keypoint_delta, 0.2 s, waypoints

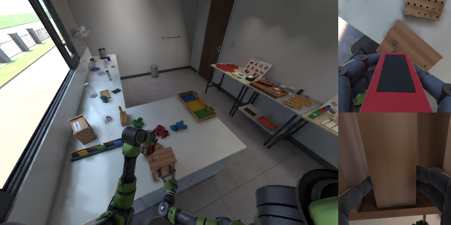R -33 848 317, -37 0 93, -93 0 -37, 53, tips 0 -36 145, 12 34 145, -12 34 146. L -112 634 342, 0 100 -1, 60 1 80, 35, tips 0 27 144, 12 -26 146, -12 -25 146. Base. Head -6 43. Camera 1850, 0 69 73, 100 0 0

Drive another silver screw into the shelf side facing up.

R500500500485500495513500505t500539487i500468489m500470491 L500508499492499488509499512t500464482i500529489m500530488 B500500500
